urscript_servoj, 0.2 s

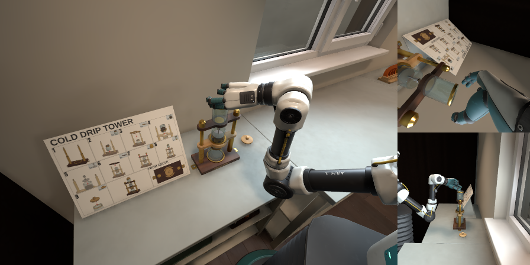R joints 44 6 135 5 -103 -70, 531 -289 332, 70 -58 -42, 64 77 1, 74, tips 15 2 124, 24 91 126, 6 91 126, -10 40 66, -21 39 59. Torso joints 260. Base. Camera 369 200 662, 33 -64 -69, -89 -46 1
servoj([0.7758, 0.1114, 2.3636, 0.0957, -1.7949, -1.2144])
rq_move(57)
set_thumb([0.015, 0.002, 0.124])
set_index([0.024, 0.091, 0.126])
set_middle([0.006, 0.091, 0.126])
set_ring([-0.010, 0.040, 0.066])
set_little([-0.021, 0.039, 0.059])
set_torso([0.260])
set_base([0.000, 0.000, 0.0000])

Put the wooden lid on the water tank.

servoj([0.7752, 0.1114, 2.3640, 0.0957, -1.7940, -1.2146])
rq_move(64)
set_thumb([0.015, -0.004, 0.124])
set_index([0.020, 0.098, 0.126])
set_middle([0.005, 0.067, 0.115])
set_base([0.000, 0.000, -0.0002])
